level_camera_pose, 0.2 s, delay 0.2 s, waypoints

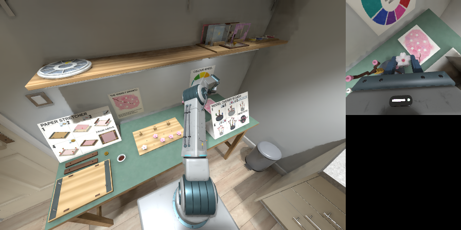R 299 564 875, 8 81 58, 99 1 -14, 39. Camera 812, 0 69 73, 100 0 0
R575641469508581558599501486039

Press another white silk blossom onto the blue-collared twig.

R577648474508581559599501485000
